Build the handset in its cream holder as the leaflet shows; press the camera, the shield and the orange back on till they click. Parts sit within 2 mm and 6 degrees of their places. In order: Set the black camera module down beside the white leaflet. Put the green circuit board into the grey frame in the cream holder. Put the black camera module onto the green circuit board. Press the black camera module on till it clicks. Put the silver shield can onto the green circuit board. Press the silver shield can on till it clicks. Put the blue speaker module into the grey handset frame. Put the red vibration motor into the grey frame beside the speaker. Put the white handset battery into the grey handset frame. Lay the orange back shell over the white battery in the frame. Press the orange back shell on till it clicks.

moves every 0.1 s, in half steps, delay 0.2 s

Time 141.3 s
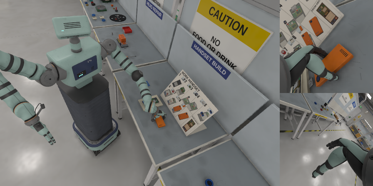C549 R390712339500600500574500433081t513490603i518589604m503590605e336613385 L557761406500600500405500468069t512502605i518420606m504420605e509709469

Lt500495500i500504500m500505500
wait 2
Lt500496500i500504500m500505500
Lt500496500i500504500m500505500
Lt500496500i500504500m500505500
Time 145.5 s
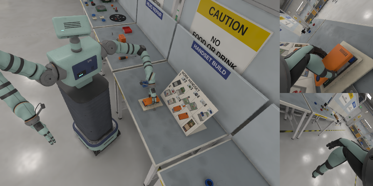C549 R390712340500600500574500433081t513490603i518589604m503590605e336613385 L542753445500600500461500592054t513494605i517428606m503428605e516696537

hold
L497502505
L496510507499502502500
L497512505
L499512502
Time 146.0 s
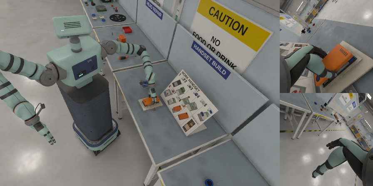C549 R390712340500600500574500433081t513490603i518589604m503590605e336613385 L542753445500600500461500592054t513494605i517428606m503428605e516696537

L498508500
L498504500
hold
hold
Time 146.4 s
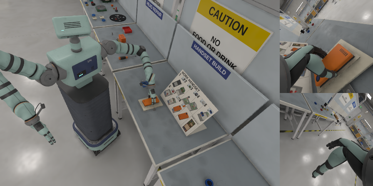C549 R391712340500600500574500433081t513490603i518589604m503590605e336613385 L542756445499600500462500592054t513494605i517428606m503428605e515698537

hold
Lt500496500i500502500m500502500
Lt500501500i500501500m500501500
Li500499500m500499500
Lt500501500i500498500m500498500
Lt500502500i500497500m500497500
Li500497500m500497500
Lt500502500m500497500
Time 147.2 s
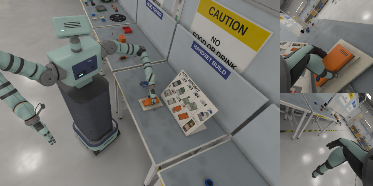C549 R390712340500600500574500433081t513490603i518589604m503590605e336613385 L542756446499600500462500592058t513496605i517426606m503426605e515698537

hold
L499490502i500499500
L499476502
L494472510
L484480528500500498500
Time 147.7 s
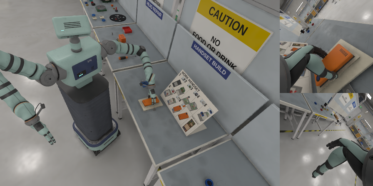C549 R391712340500600500574500433081t513490603i518589604m503590605e336613385 L542755446499600500462500592062t513498605i517423606m503423605e515696537

L480490537
L482498537
L487506525502500500500
L494510512
